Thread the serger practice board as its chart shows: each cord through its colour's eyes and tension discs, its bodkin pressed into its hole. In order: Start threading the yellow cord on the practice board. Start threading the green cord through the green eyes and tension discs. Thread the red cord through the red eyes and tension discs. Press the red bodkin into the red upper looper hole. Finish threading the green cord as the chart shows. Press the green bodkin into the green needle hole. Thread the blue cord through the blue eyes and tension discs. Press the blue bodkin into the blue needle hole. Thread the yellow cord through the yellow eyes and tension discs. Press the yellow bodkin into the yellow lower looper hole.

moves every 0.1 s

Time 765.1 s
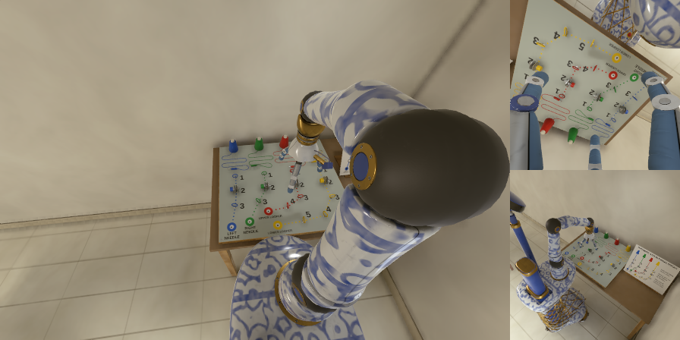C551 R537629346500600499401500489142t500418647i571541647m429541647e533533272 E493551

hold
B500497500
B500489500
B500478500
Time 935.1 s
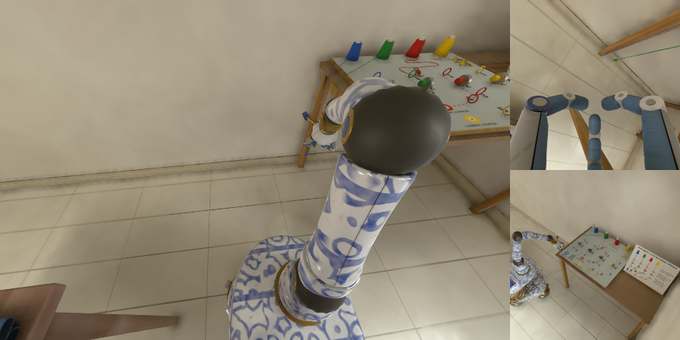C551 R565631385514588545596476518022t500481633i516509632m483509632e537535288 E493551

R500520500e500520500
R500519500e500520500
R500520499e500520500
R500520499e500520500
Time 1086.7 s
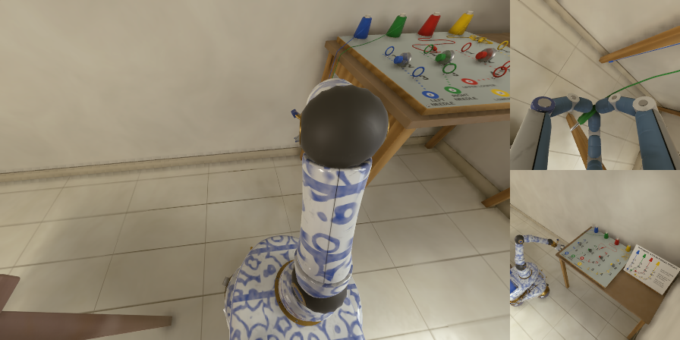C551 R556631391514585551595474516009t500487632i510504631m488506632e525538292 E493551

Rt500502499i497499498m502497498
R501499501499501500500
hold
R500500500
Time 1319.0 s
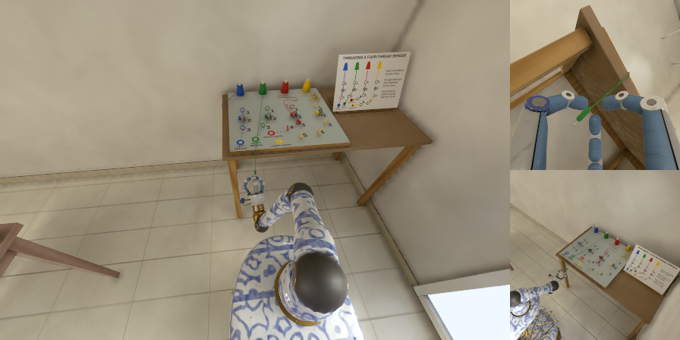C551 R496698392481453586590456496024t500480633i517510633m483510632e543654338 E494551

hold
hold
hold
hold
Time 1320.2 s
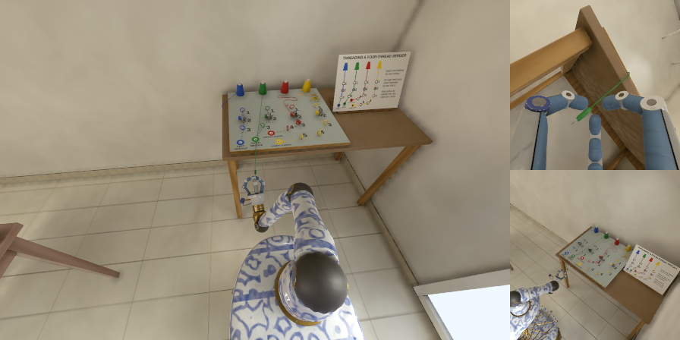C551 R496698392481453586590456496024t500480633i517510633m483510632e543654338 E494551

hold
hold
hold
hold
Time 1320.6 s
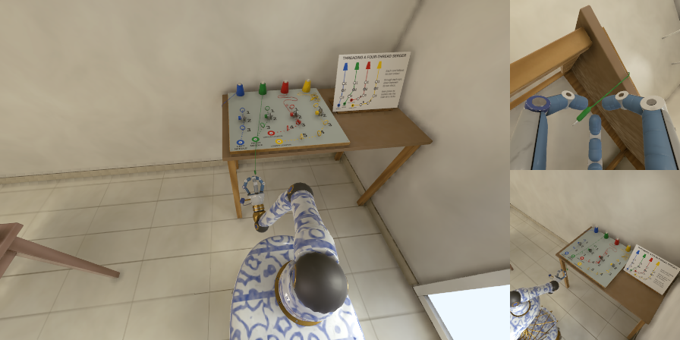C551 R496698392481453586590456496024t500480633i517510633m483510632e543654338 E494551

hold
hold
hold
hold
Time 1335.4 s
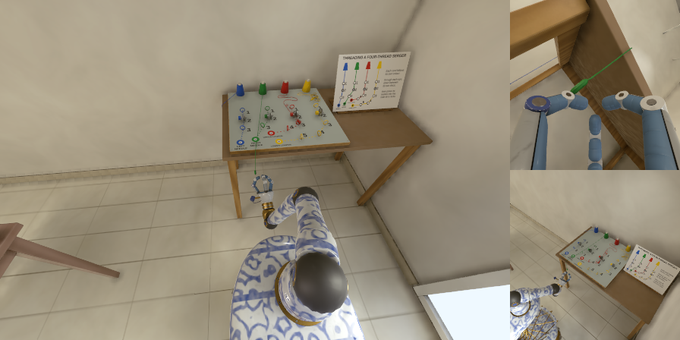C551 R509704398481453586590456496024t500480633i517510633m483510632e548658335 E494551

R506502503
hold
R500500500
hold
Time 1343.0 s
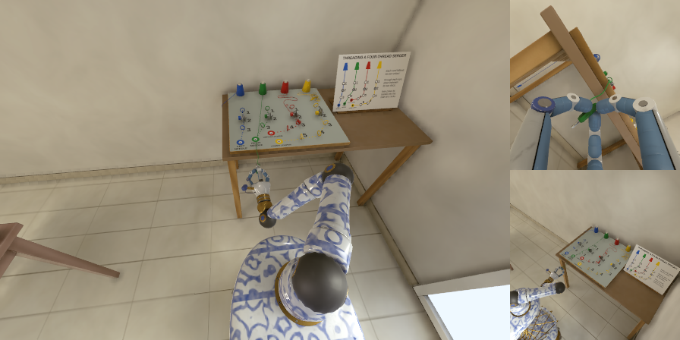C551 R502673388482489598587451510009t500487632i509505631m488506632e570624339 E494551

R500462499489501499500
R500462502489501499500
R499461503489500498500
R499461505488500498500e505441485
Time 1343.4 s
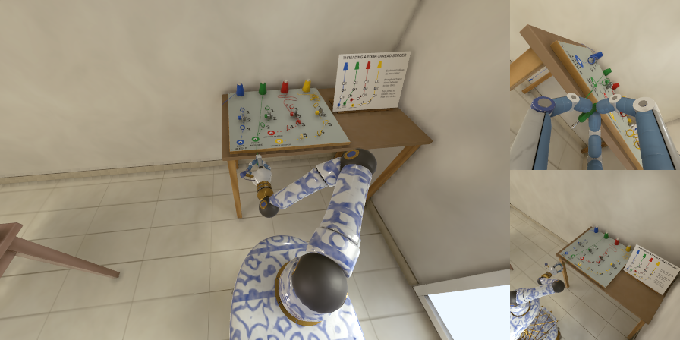C551 R502657388483506598586451518009t500487632i509505631m488506632e576603334 E494551

R499462507488501498500
R498462509488501498500
R498462510487501498500
R499462509487501499500
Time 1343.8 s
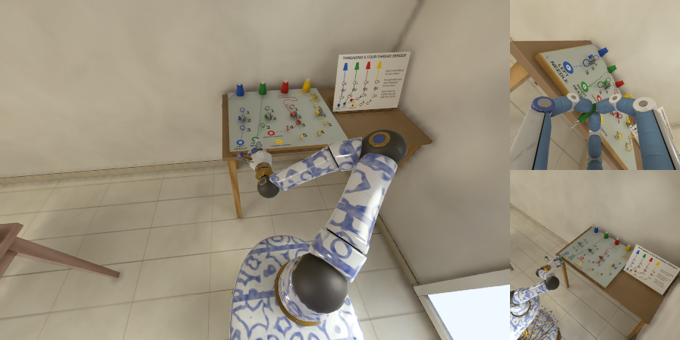C551 R501642392486525596584453525009t500487632i509505631m488506632e576579325 E494551

R499463510488500499500
R499463511488500498500e493456465
R499463511487501498500e489460466
R499463511487501498500
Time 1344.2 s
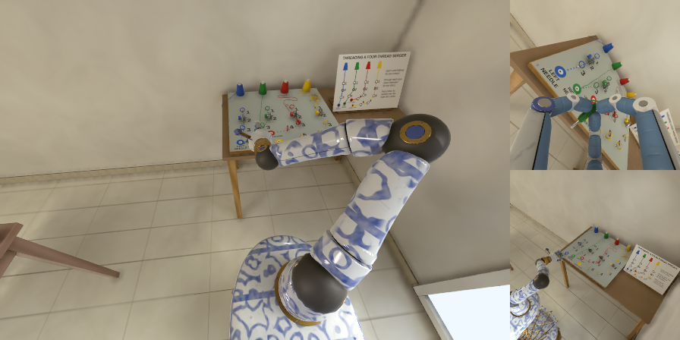C551 R501626396488543590583455532009t500487632i509505631m488506632e573559310 E494551

R499463512487500498500
R499463512487500499500e479473475
R498463513488501499500e483484486
R499464514488501498500e490494498
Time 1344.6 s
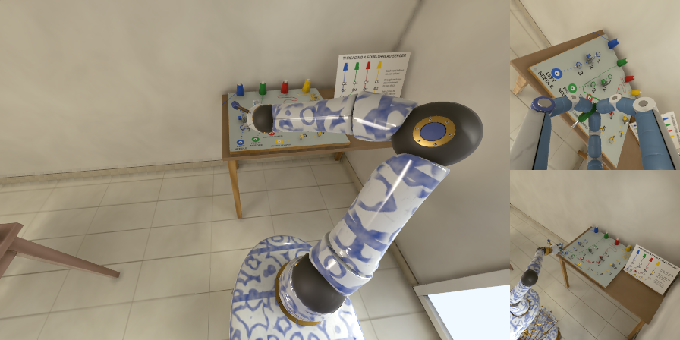C551 R501610402490559580583460539009t500487632i509505631m488506632e564547300 E494551

R499465513488501498500e496503509
R499466512490500499500
R499467512493500499500
R499467512496500499500
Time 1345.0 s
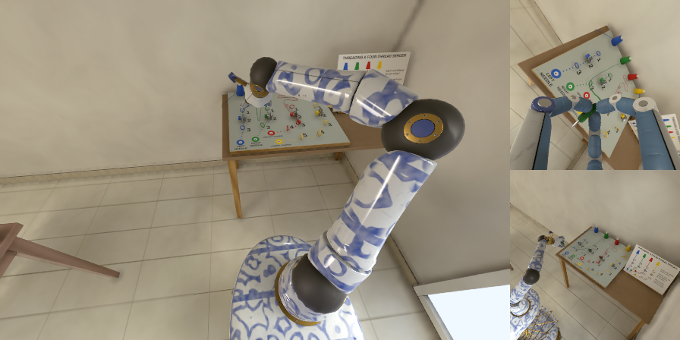C551 R500595407492570571582464544009t500487632i509505631m488506632e563549304 E494551

R499467512
R499468512
R499470511
R499475510
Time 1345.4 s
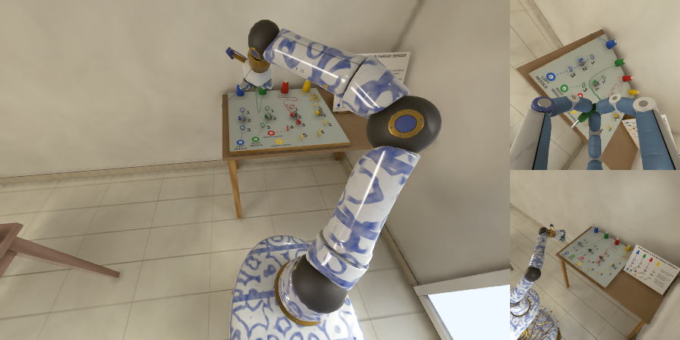C551 R500581412492571570582465545009t500487632i509505631m488506632e559551309 E494551

R499479508
R500487505
hold
hold
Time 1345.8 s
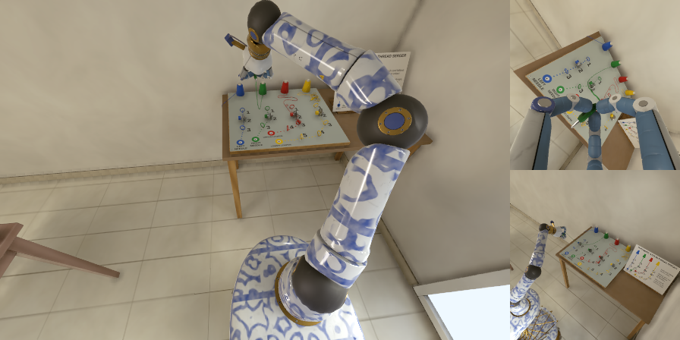C551 R500575414492571570582464545009t500487632i509505631m488506632e556551311 E494551

hold
hold
hold
hold
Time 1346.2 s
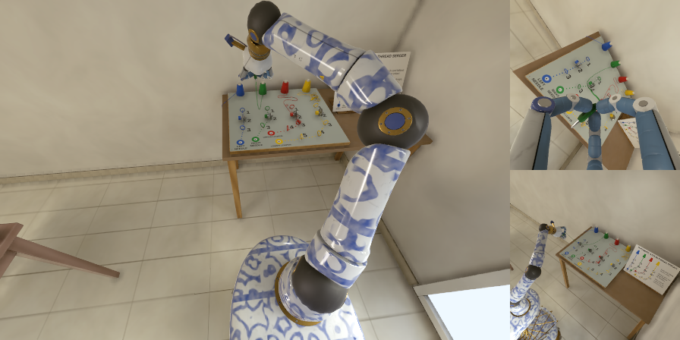C551 R500575414493571570582464545009t500487632i509505631m488506632e556551311 E494551

B504500500
B510500500
B515500500
B519500500
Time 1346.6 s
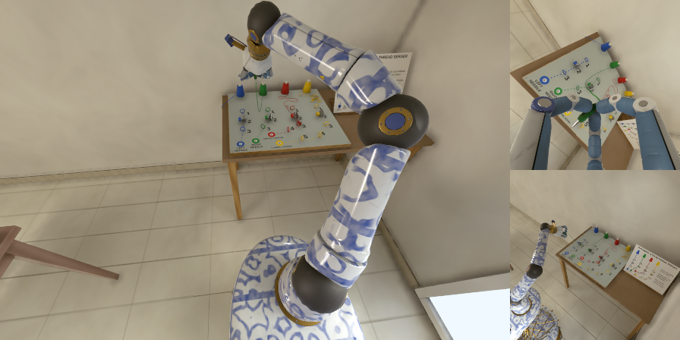C551 R500575414493571570582464545009t500487632i509505631m488506632e556551311 E494551

B523500500
B527500500
B531500500
B535500500
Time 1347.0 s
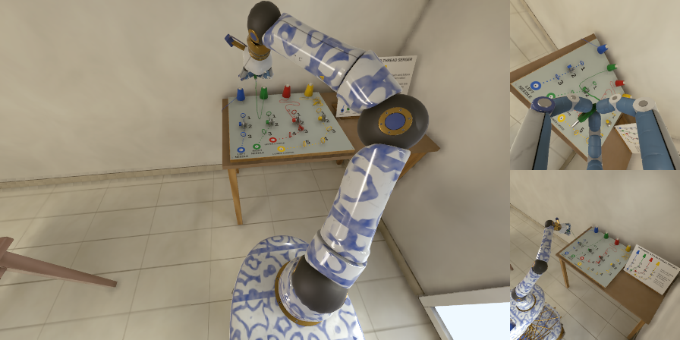C551 R500575414493571571582464544009t500487632i509505631m488506632e556551311 E494551

B539500500
B541500500
B543500500
B545500500
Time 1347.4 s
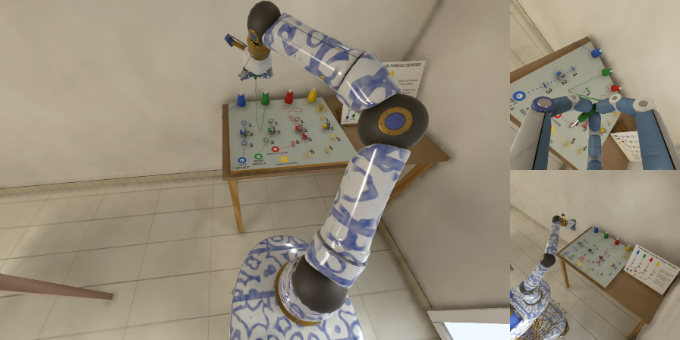C551 R500575414493571571582464544009t500487632i509505631m488506632e556551311 E494551

B546500500
B547500500
B547500500
B546500500
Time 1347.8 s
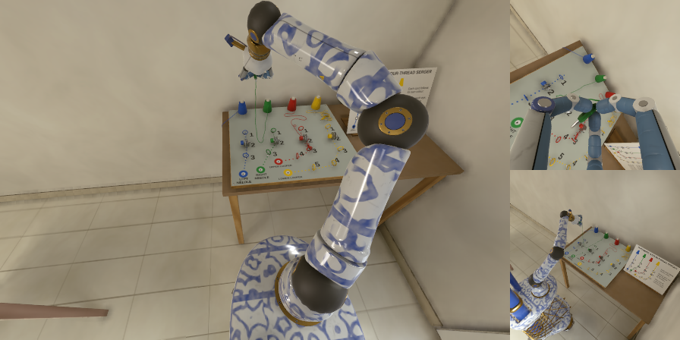C551 R500575414493571570582464545009t500487632i509505631m488506632e556551311 E494551

B545500500
B543500500
B541500500
B539500500
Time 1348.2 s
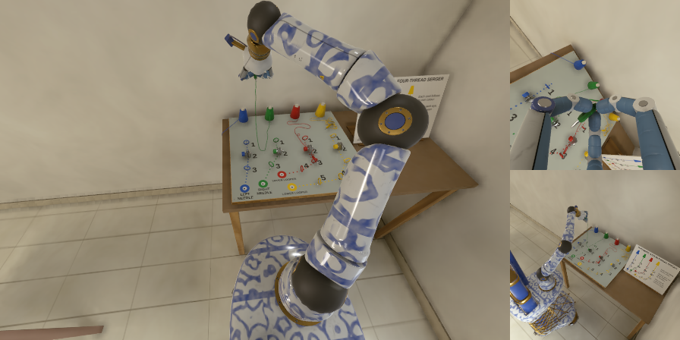C551 R500575414493571570582464545009t500487632i509505631m488506632e556551311 E494551

B536500500
B533500500
B529500500
B524500500
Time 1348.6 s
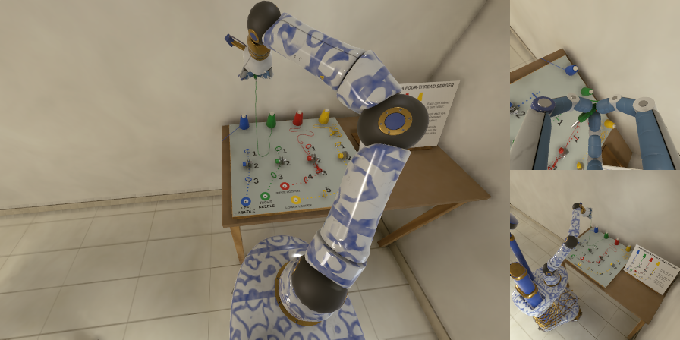C551 R500575414493571570582464545009t500487632i509505631m488506632e556551310 E494551

B520500500
B516500500
B511500500
B505500500
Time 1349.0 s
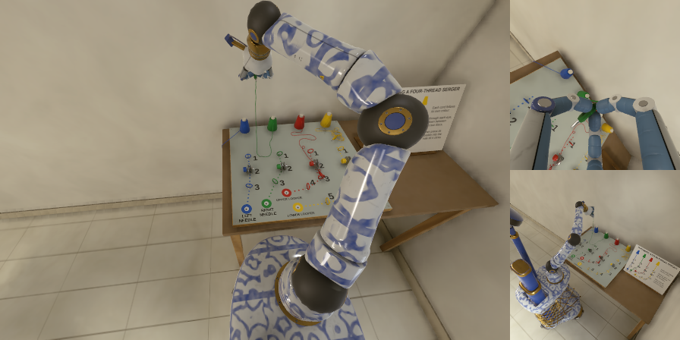C551 R500575414493571570582464545009t500487632i509505631m488506632e556551310 E494551

hold
hold
hold
hold
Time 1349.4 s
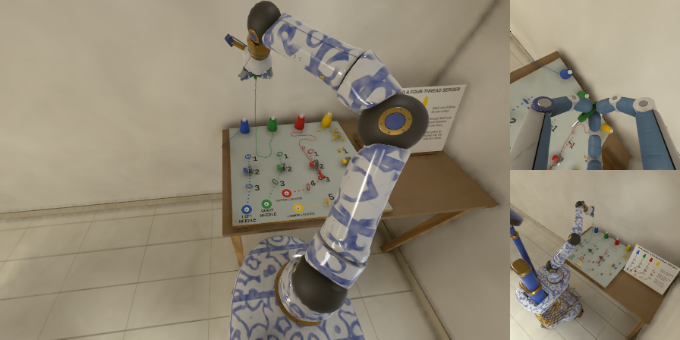C551 R500575414493571570582464545009t500487632i509505631m488506632e556551311 E494551

hold
hold
hold
hold
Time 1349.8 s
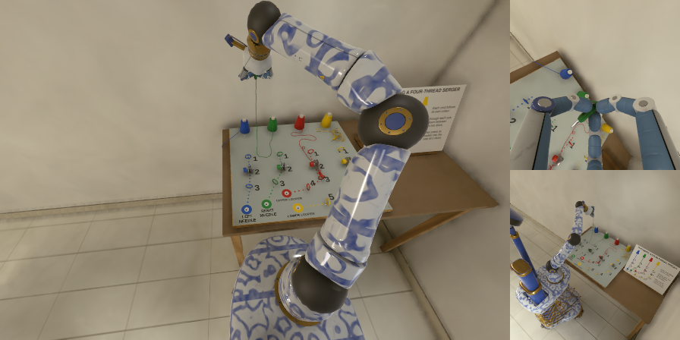C551 R500575414493571570582464545009t500487632i509505631m488506632e556551311 E494551

hold
hold
hold
hold
hold
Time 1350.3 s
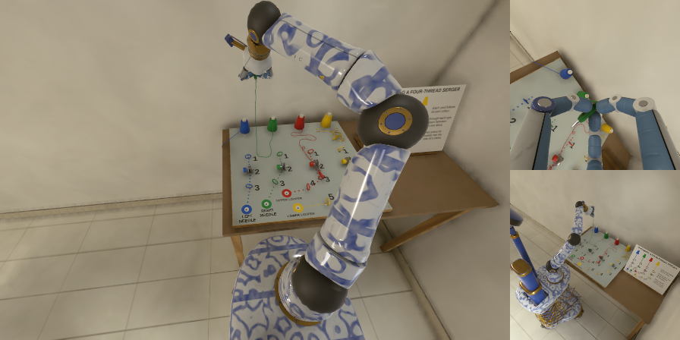C551 R500575414493571570582464545009t500487632i509505631m488506632e556551311 E494551

R498497499506497498500
R497494499512495495500
R497492498515494495500
R496492499515493496500
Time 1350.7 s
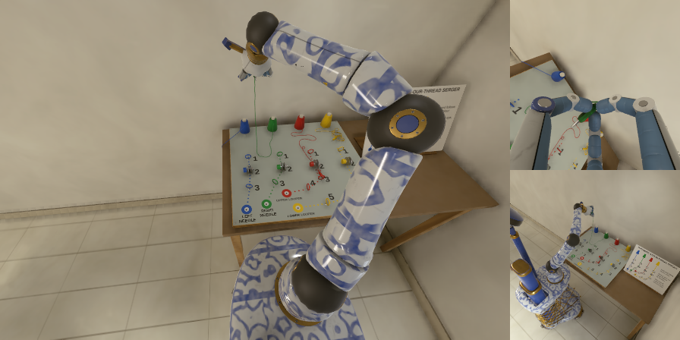C551 R499573414491560579577453544009t500487632i509505631m488506632e558548305 E494551

R495491499514492497500
R495491498514491497500
R496491498513490498500
R496491499512489500500
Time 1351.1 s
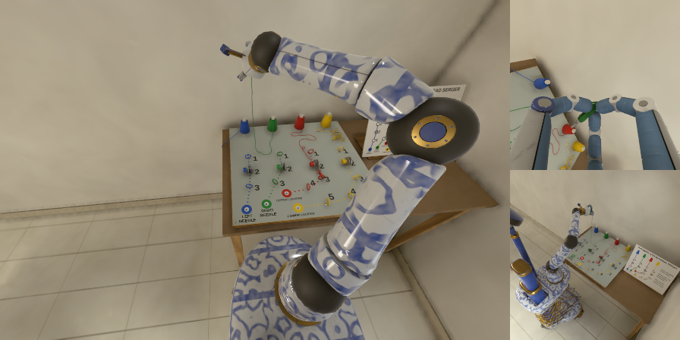C551 R496569414482543588569441542009t500487632i509505631m488506632e562546299 E494551

R496491500512488502500
R496491499511487505500
R497491499508487507500
R497492500506488509500
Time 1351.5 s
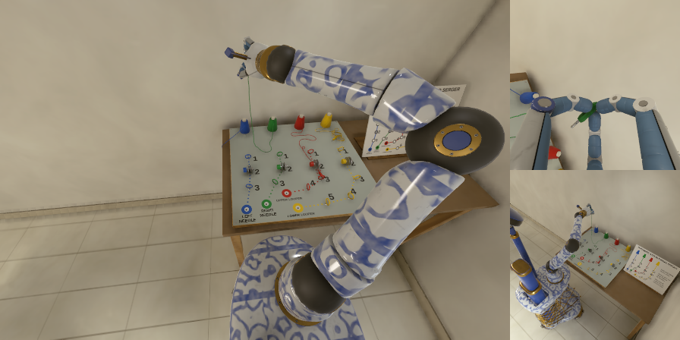C551 R494565414464528589564439546009t500487632i509505631m488506632e570548296 E494551

R497493501505488511500
R498494500504488512500
R500495500504489512500
R499496501503489513500
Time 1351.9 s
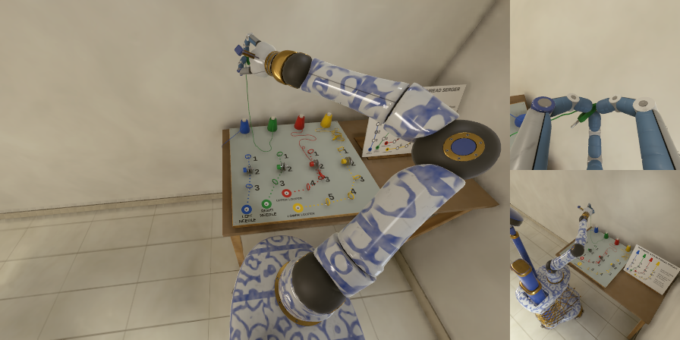C551 R492562413445515582566447553009t500487632i509505631m488506632e579557300 E494551

R499496501502490513500
R499497501502491512500
R500498500501494508500
hold
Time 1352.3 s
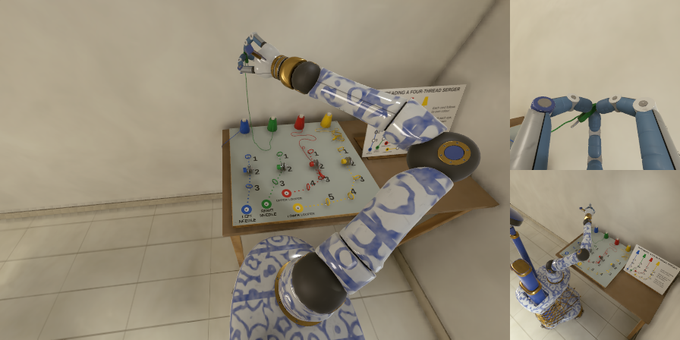C551 R491560413434503575567457561009t500487632i509505631m488506632e586566305 E494551

hold
hold
hold
hold
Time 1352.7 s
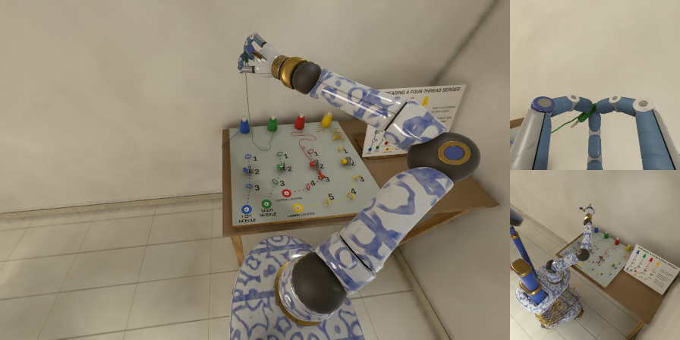C551 R491560413434503575567457561009t500487632i509505631m488506632e586566305 E494551

R499500500
hold
R499500500
hold
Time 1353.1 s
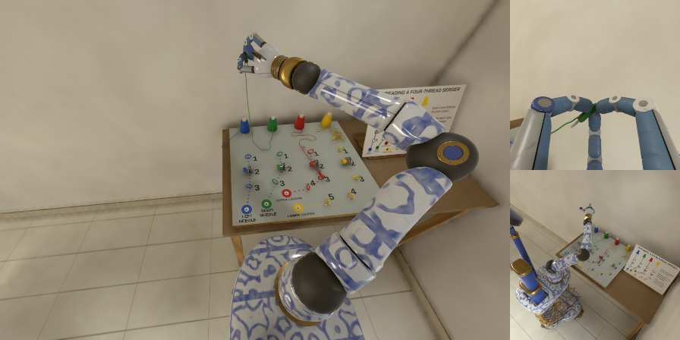C551 R491560413434503575567457561009t500487632i509505631m488506632e586567306 E494551

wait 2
R500499500
Re496492496
Re494489494
Re495491495
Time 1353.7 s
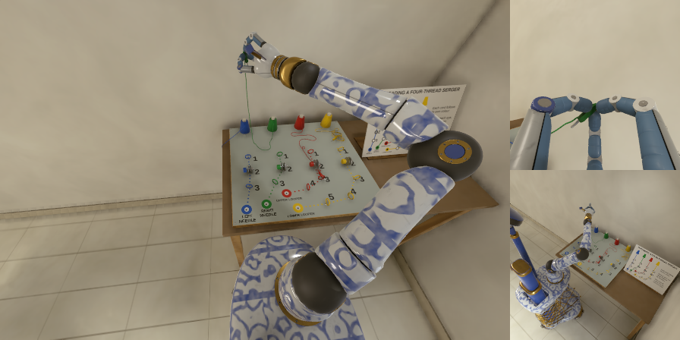C551 R491560413434503575567457561009t500487632i509505631m488506632e585564304 E494551

Re496494497
Re497496498
Re498497498
Re498497498
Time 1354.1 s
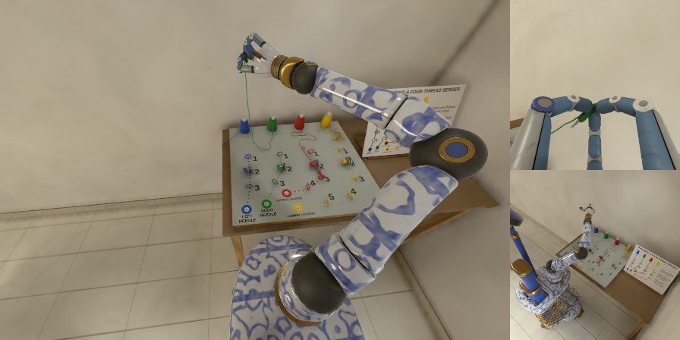C551 R491560413434503575567457561009t500487632i509505631m488506632e583562303 E494551

Re498497499
Re499498499
Re499498499
hold
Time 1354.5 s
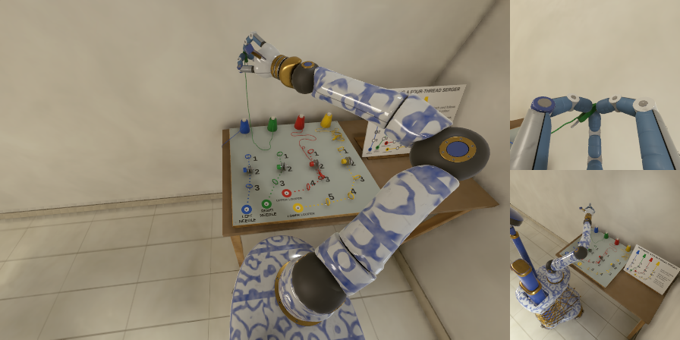C551 R491560413434503575567457561009t500487632i509505631m488506632e583561303 E494551

hold
R500500500501500500500e500500500
Re499500500
hold
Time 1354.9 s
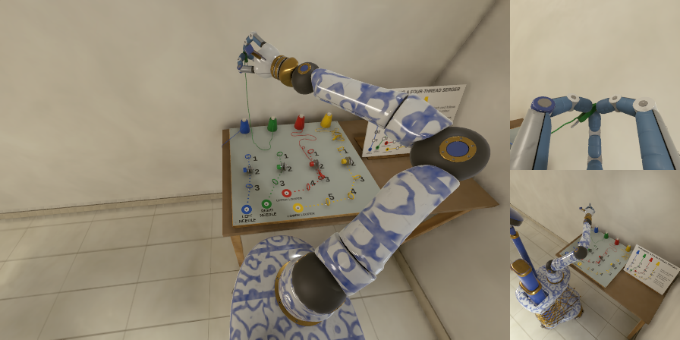C551 R491560413434503575567456560009t500487632i509505631m488506632e583561303 E494551

R499499500499499499500
R497497498499495495500
R494495497498493490500
R493494496497493488500e484484496
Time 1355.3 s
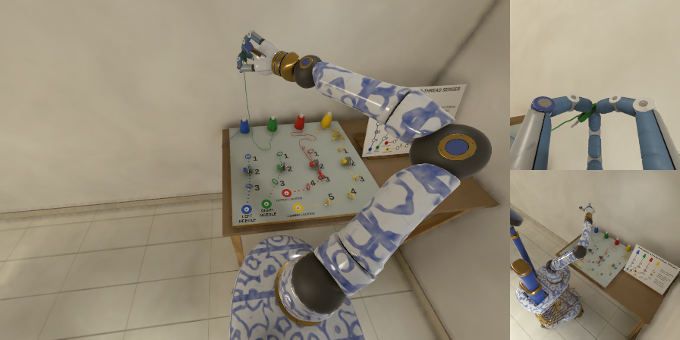C551 R489559413430509571559453565009t500487632i509505631m488506632e580558302 E494551

R492494495496493487500e482484497
R494495496495494487500e478483497
R494495496495495488500
R496496497497497493500
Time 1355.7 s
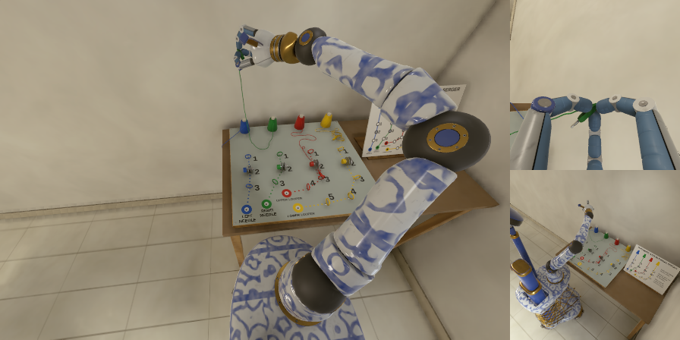C551 R487558411427527563544448573009t500487632i509505631m488506632e571551301 E494551

hold
hold
hold
hold
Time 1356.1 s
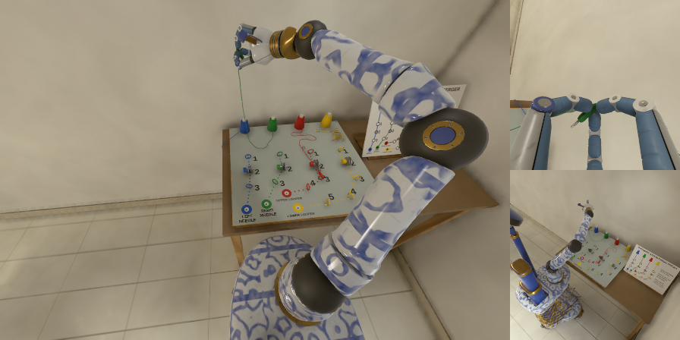C551 R486557410427529562542447574009t500487632i509505631m488506632e570551301 E494551

R499498501497506498500
R498496501494512497500
R496494499493515497500
R498495500492515497500
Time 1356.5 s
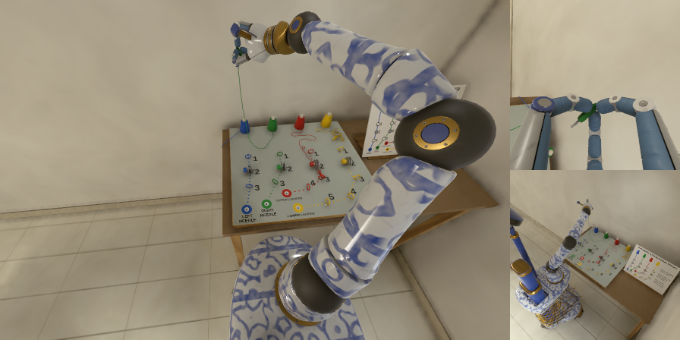C551 R486556411438536569551451571009t500487632i509505631m488506632e560543294 E494551

R497494501492515497500
R497494501493515497500
R498494500493515497500
R499493500492515497500
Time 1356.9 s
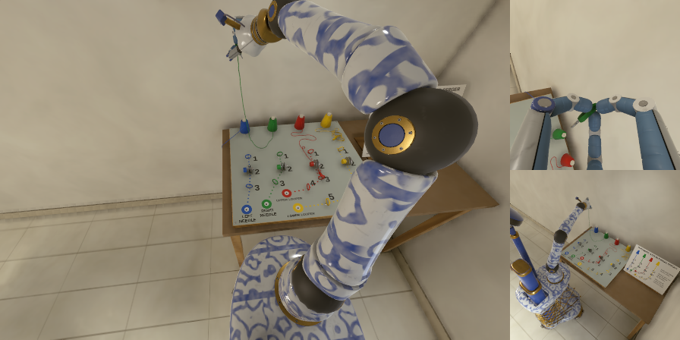C551 R486554412455546577564457564009t500487632i509505631m488506632e543537289 E494551

R498493501492515497500
R498494501493515497500
R498495501493515497500
R498495502493515497500
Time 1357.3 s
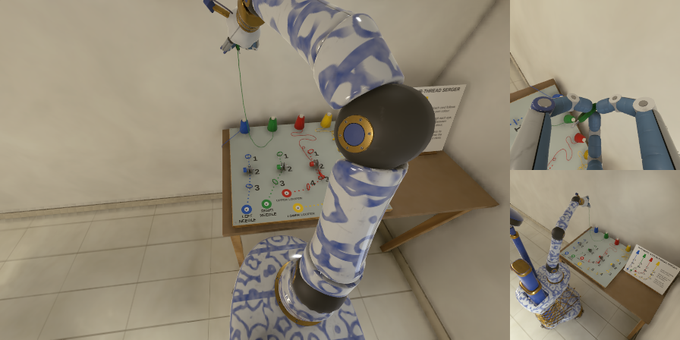C551 R486552412474556578575461553009t500487632i509505631m488506632e535537292 E494551

R498496503492515497500
R499496502493514497500
R499498501496509498500
hold
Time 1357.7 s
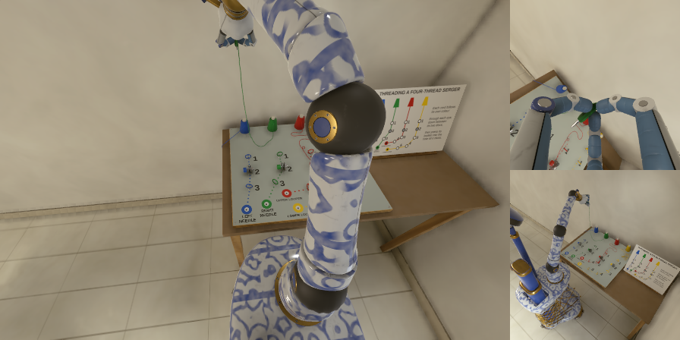C551 R486550413491564576583462542009t500487632i509505631m488506632e529541299 E494551

R500500500500501500500
R500501500
hold
hold
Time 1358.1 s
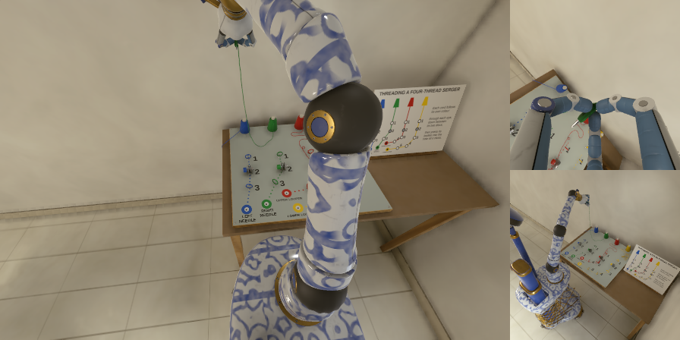C551 R486550413492564576583462541009t500487632i509505631m488506632e528541300 E494551

hold
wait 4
R493499502
R486498505
R480498507
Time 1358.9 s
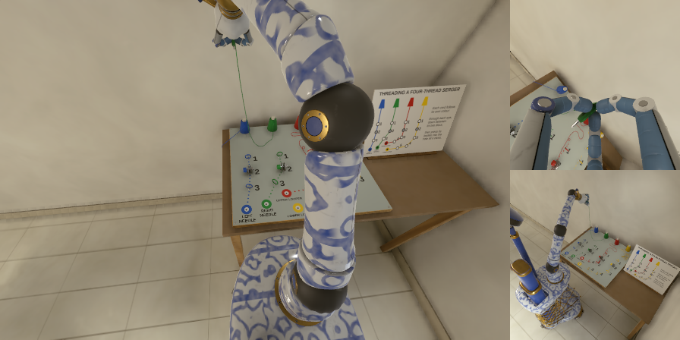C551 R483550414492564576583462541009t500487632i509505631m488506632e526542302 E494551

R476499507
R473501506500500500500
R473504505
R478509500
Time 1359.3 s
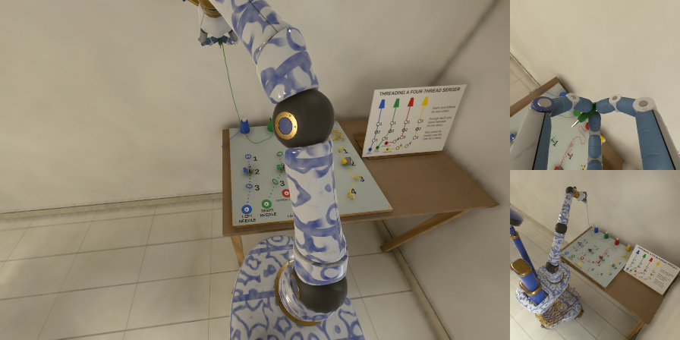C551 R472550416492565576583463541009t500487632i509505631m488506632e517548310 E494551

R485514493
R496516487
R506518484
R511518482
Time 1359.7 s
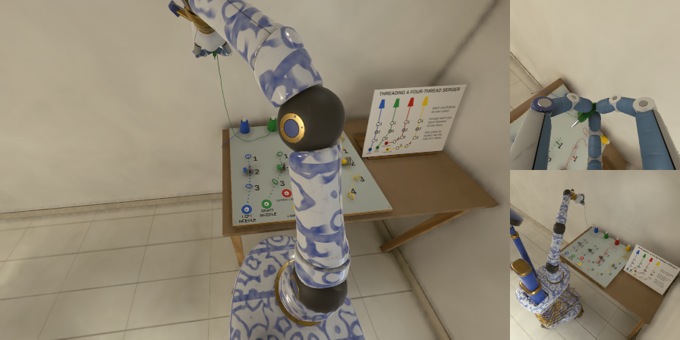C551 R469557412492564576583462541009t500487632i509505631m488506632e521543303 E494551

R512519480
R511519481
R511519482
R511521484
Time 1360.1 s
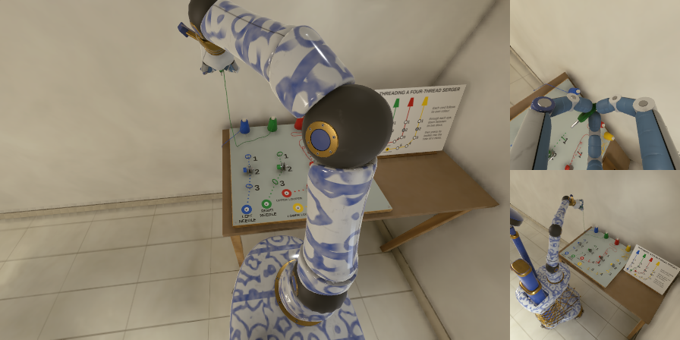C551 R474566404492564577583462541009t500487632i509505631m488506632e526537290 E494551

R511522485
R513522488
R515521491498500499500
R517521495497500499500
